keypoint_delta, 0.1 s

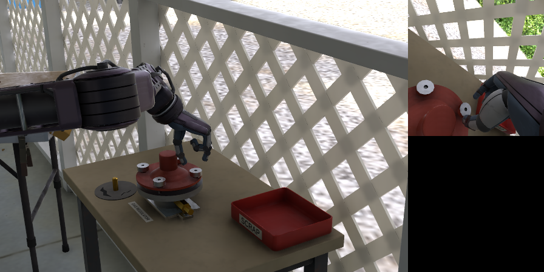R -34 501 1160, 1 100 0, 95 -1 32, 20, tips 12 17 104, 13 62 105, 6 37 62, -8 34 55, -18 32 50. Base. Camera 613, -1 36 93, 100 3 0

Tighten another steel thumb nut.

R496487505502501491504500509t500500500i500501500m500500499r500500500l500500500 B500500500
